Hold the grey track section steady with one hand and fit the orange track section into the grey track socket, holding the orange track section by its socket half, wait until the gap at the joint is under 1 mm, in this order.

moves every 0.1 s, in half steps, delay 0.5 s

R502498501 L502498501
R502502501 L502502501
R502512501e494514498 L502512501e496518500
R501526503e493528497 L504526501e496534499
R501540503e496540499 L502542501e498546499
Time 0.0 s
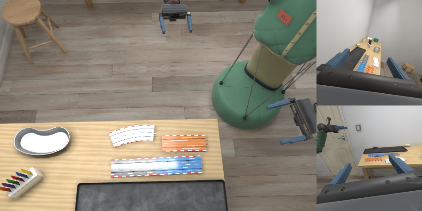C567 R520729435514507401402488485110e554796585 L593700319403507477477497597110e750758300

R502548501e503544499 L502548501e501546503
R502548501e503544499 L501546503e501546503
R502540501e496542499 L503540503e497546501
R502534501e492536499 L502534501e496542499
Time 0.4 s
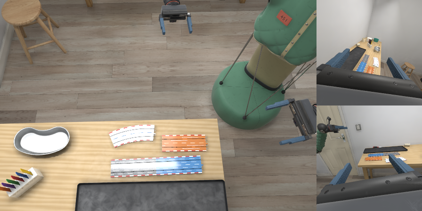C567 R520733435514507401402488486110e554800585 L593704319403507477477496597110e750762300

R502538501e496538499 L502538501e498542499
R502538501e496538499 L502538501e497542501
R501532503e494534500 L502532501e496540499
R501534503e494536500 L502534501e496542499
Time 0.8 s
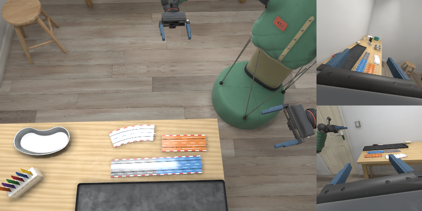C567 R520743435514507401402488486110e555810585 L593714320403507477477496597110e751772301

R502534501e494536498 L502534501e496540499
R502532501e492534499 L502532501e496538499
R502522501e486528499 L504522501e491534495
hold
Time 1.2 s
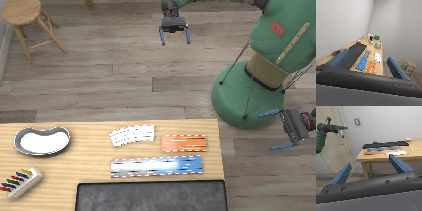C567 R520752435514507401402488486110e555818585 L593723319403507477477496597110e751780301

hold
hold
hold
hold
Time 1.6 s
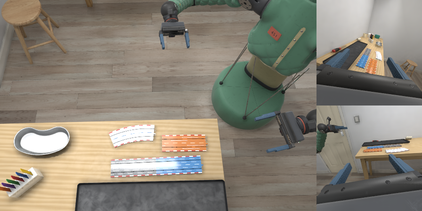C567 R520759435514507401402488486110e554826585 L593730319403507477477497597110e750788300

R484492481501506498484
R464482456503514497500
R448476435507520494500
R443472426505524493500
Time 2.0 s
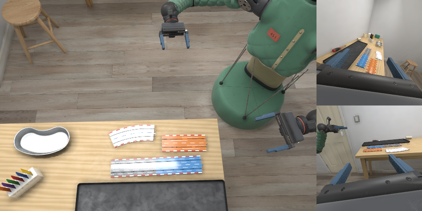C567 R520759435514507401402488486110e554826585 L593730320403507477477497597110e750788300

R456476431505524493500 L502498501
R471480442504520495500e419426477
R478480446504518495500e431452462
R484484449504518495500e445494438
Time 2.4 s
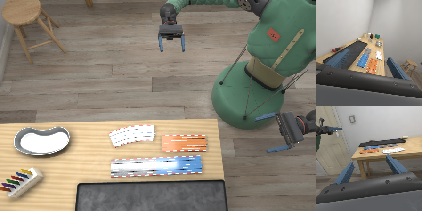C567 R512756426505509401401492494094e541816584 L593730319403507477477497597110e750788300

R491486447504518495500e453524417 L502498501
R496486445504518495500e459538402
R498486445504520495500e462544393
R504486441505522493500e465550375
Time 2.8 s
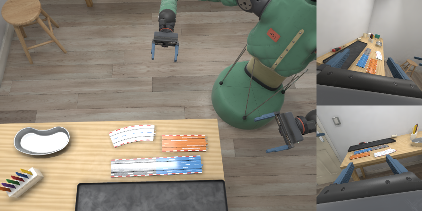C567 R504752412490513401401496510094e523802578 L593730319403507477477497597110e750788300

R511488433505524491500e468550357
R517488429507526492500e471544343
R526492428507530492500e480540331
R536494428508532490500e482526326
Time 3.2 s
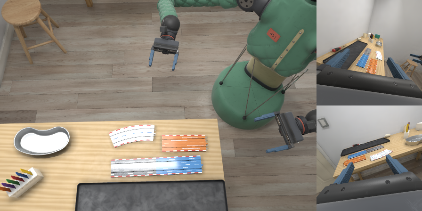C567 R502750400477517404403499523094e514809558 L593730319403507477477497597110e750788300

R544498436508534490500e483506339
R546502449508532490500e486488366
R537502465505526491500e461444425
R526504478504518495500e433394485
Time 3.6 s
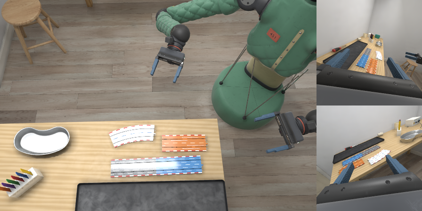C567 R505748384459523412410504543094e508818525 L593730319403507477477496597110e750788300

R518506488504516495500e428374504
R515506489505516493500e446390490
R518510481505518493500e459402467
R520516471507522492500e469414441
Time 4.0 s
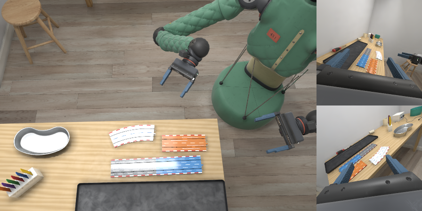C567 R514749372442531425422507563094e502814497 L593730319403507477477496597110e750788300

R520518465508524490500e484432421
R516524453508528490500e495442402 L501496503
R512530440509532488500e502442391
R509532437508532490500e506442395
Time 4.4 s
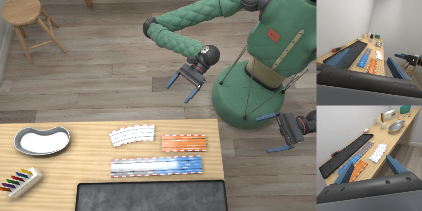C567 R518751368433535434432508573094e489788494 L593730319403507477477496597110e751788300

R508530441508528490500e507432410
R507530449506524490500e506406425
R505528455505524491500e505386433 L500496506
R505528459505522493500e512396436
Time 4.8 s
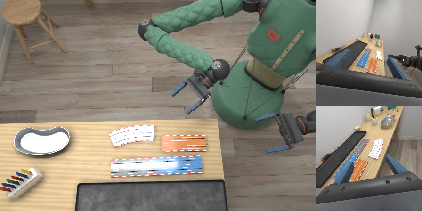C567 R521757357424544452450507586094e487774473 L593730319403507477477496597110e750788300

R506534453505522491500e521408429 Le498504499
R507546438506528490500e537416409 Le496504499
R508550436506530490500e545438406
R508542445506526490500e545452417 L499496502
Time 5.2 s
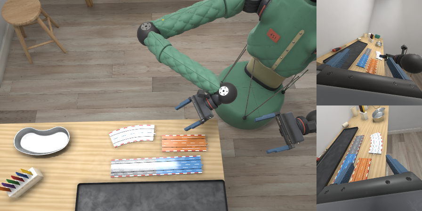C567 R523764344418550471470505595094e488753456 L593730319403507477477496597110e750788300

R507530464505518491500e537464439 L501496503
R505512487e521472469
Re509484488
hold
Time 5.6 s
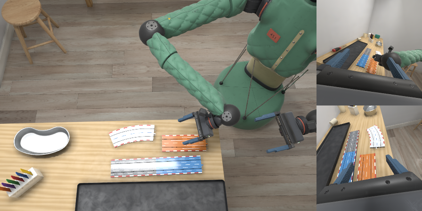C567 R524774331418556491490502599094e495734438 L593730319403507477477496597110e750788300

R499498502 L499496504
hold
R499496502
hold
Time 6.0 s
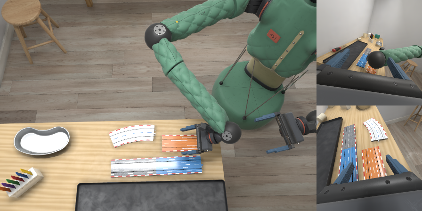C567 R525779327419559499498499600094e500726431 L593730319403507477477496597110e750788300

R501496503
R500494504 L501498503
R500494506 L501498503
hold
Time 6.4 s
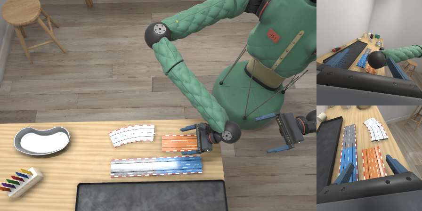C567 R525779326419559499498499600094e500726431 L593730319403507477477496597110e750788300

hold
hold
R485516505e503482499
R469534509e503460503
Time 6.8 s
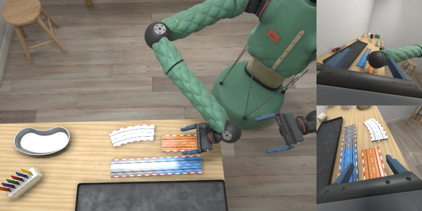C567 R525778327419559499498500600094e499726431 L593730319403507477477496597110e750788300

R465536512e506458500
R472532511e508470497
R484524507500502500500e507484492
R494520504e510494485
R499512502
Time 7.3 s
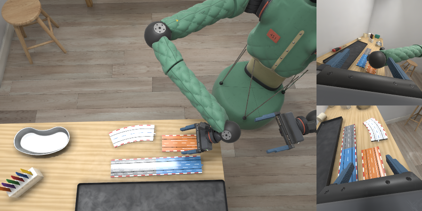C567 R522781327419559499498500600094e499721432 L593730319403507477477496597110e750788300

R501504503
hold
hold
hold
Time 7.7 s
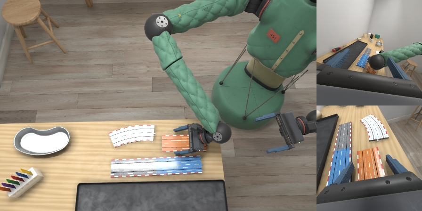C567 R517788329419559499499499600094e501715432 L593730319403507477477496597110e750788300

hold
hold
R499498502
R500498500
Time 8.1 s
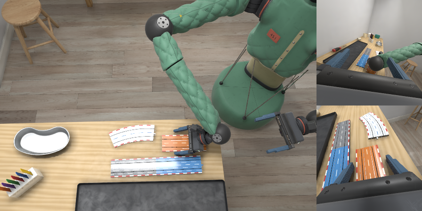C567 R517790329419559499499499600094e501715432 L593730319403507477477496597110e750788300

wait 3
R501498503498500499460 L499496504500500500484
R501498503498500499460
R499496504500500500460
R499496504500500500460
R499496502500500500490
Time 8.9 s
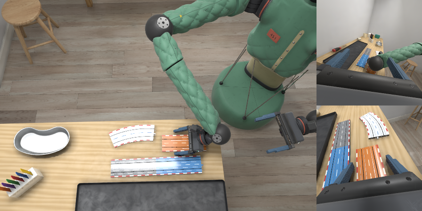C567 R517790328419559499499499600094e501715432 L593730319403507477477496597110e750788300

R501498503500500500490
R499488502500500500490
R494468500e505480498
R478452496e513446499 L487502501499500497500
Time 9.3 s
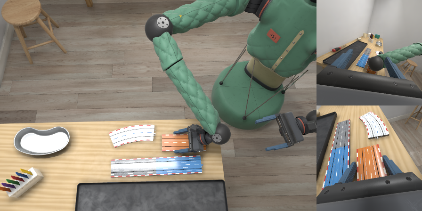C567 R517790329419559499499500600077e501716432 L593730319403507477477496597094e750788300

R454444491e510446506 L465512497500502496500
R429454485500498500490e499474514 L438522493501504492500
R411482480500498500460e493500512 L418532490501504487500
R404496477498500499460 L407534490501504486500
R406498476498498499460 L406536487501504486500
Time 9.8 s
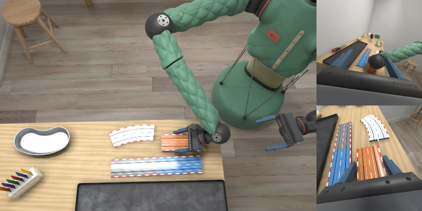C567 R515785328419559499499500600078e502709433 L592731319403508477477497597094e749788300

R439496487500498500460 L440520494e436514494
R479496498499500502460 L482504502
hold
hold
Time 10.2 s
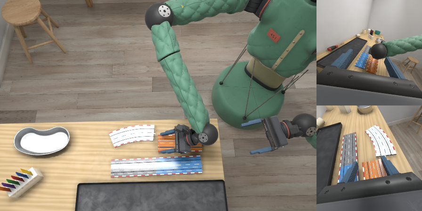C567 R497779323419559499498500600062e500705437 L575738316403516480480497598094e731792296

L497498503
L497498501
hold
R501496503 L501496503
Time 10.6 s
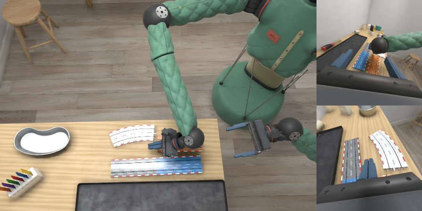C567 R489779321419558498498500600000e500706438 L568741315404519482481498598094e724794295

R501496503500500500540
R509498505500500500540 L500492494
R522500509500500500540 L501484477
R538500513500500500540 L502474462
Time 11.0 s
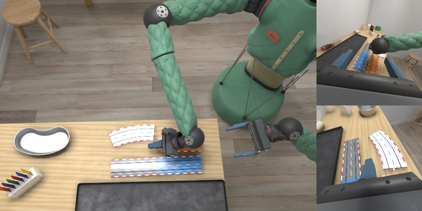C567 R489780321419559498498500600000e500706438 L567741315404519482481498598094e723794295

R554498517500500500540 L503466449
R563498520500500500540 L502468451
R563500520498500499530 L501476464
R561508519e510506480 L502484479
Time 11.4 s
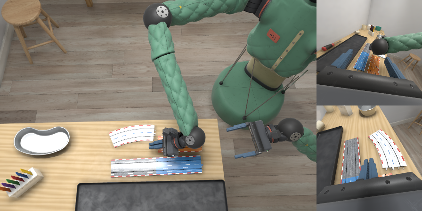C567 R491780322419559498498500600025e500706437 L567740313404520481481498598094e724792294

R555516519 L500492494
R540526513
R519534507
R503532503
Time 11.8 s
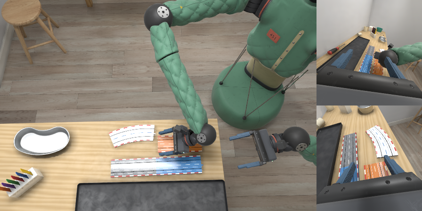C567 R504780325419559498497500600094e500706436 L568734302404519482481498598094e727786292

R499524502
R501514503
R500508504
hold
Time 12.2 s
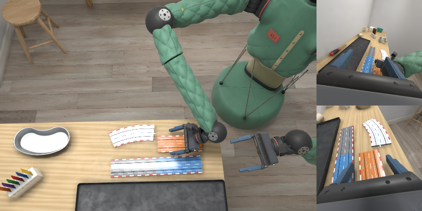C567 R513786328419559498497500600094e502708433 L568733301404519481481498598094e727785292

hold
hold
hold
hold
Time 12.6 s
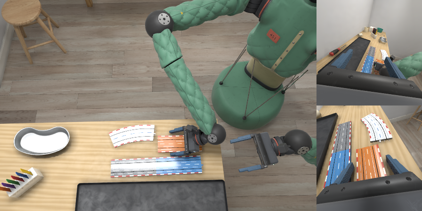C567 R513790328419559498498500600094e501711433 L568733301404519481481498598094e727785292

L500494506
hold
hold
L499496504
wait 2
R499500502500500500460
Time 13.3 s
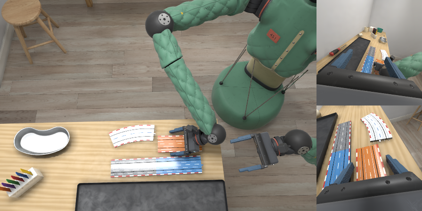C567 R513790328419559498497500600094e501711432 L568733301404519481481498598094e727785292

R499500502500500500460
R499500504500500500460
R499500504500500500490
R497490503500500500490
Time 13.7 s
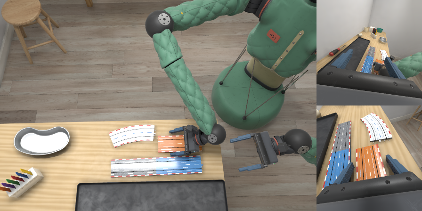C567 R513790328419559498498500600094e501711432 L568733302404519481481498598094e726785292

R493472502500500500490
R477452498
R452444490e498482512
R426452482e498484512 L490500505501500498500
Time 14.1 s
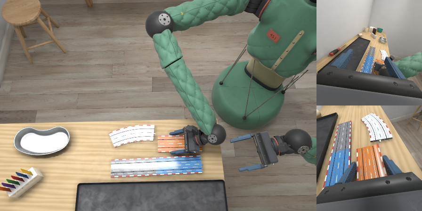C567 R513790327419558498497500600077e502711432 L568733302404519481481498598094e726785292

R408476477 L467512502500502496500
R398496475 L442526501499502491500e439518498
R394500474498498499500 L422536502501504487500e417520498
R398500475 L414540505501504487500
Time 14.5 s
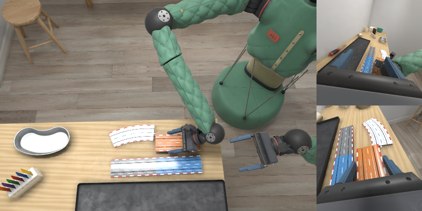C567 R507782326419559498498500600077e501707435 L568733302404519481481498598094e727785292

R399500478 L414538505501504487500
R400498476499498502500 L412540505501504487500
R398498475e505530476 L411540502501504487500
R400500476e508528473 L411542502501504486500
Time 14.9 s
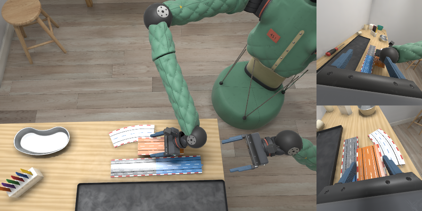C567 R485780320419559498497500600077e499707438 L556739301405526484483499598094e714788291

R398500475 L411540502501504486500
R401500474 L413538503501504487500
R401500474 L413540503501504487500
R401500474499496502500 L413540503501502487500e409500518
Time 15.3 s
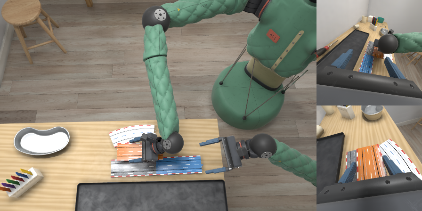C567 R463781314419559498497500600077e498711437 L536748301407535487486499599094e696788291

R398498475 L411540502501502487500e407502524
R400500476 L413540503501504487500
R401498474 L413538503501504487500
R410500478 L413540503501504487500
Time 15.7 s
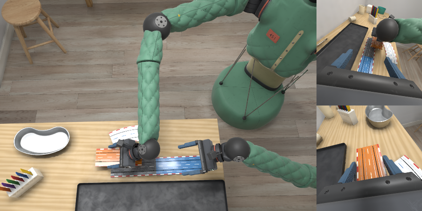C567 R440781308419559498497500600077e500717433 L516758301411544491489500599094e678786293

R436498484 L414538501499504487500
R460496493 L420534501501504487500
L437526503500502489500
R502494505 L458518503500500494500e450476517
